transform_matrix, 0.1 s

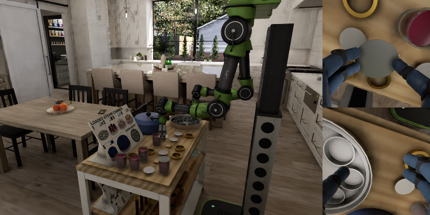R 376 -303 949, -1 2 -100, -39 92 2, 76, tips 0 -47 146, 12 46 147, -12 46 147. L 496 101 933, 0 1 -100, 33 -94 -1, 44, tips 0 31 145, 12 -30 146, -12 -31 147. Base. Camera 16 1293 1516, 36 -88 -29, -92 -38 0
right matrix: -0.921 -0.390 -0.012 0.376 -0.390 0.920 0.022 -0.303 0.002 0.025 -1.000 0.949; gripper: 0.076; thumb: 0.000 -0.047 0.146; index: 0.012 0.046 0.147; middle: -0.012 0.046 0.147
left matrix: 0.943 0.334 0.001 0.496 0.334 -0.943 0.011 0.101 0.004 -0.010 -1.000 0.933; gripper: 0.044; thumb: 0.000 0.031 0.145; index: 0.012 -0.030 0.146; middle: -0.012 -0.031 0.147
base: 0.000 0.000 0.000

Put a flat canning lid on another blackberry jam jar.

right matrix: -0.921 -0.390 -0.012 0.376 -0.390 0.920 0.021 -0.303 0.003 0.024 -1.000 0.949; gripper: 0.077; thumb: 0.000 -0.048 0.146
left matrix: 0.893 0.451 -0.006 0.516 0.451 -0.892 0.014 0.149 0.001 -0.015 -1.000 0.945; gripper: 0.029; thumb: 0.000 0.021 0.142; index: 0.012 -0.023 0.145; middle: -0.012 -0.023 0.145
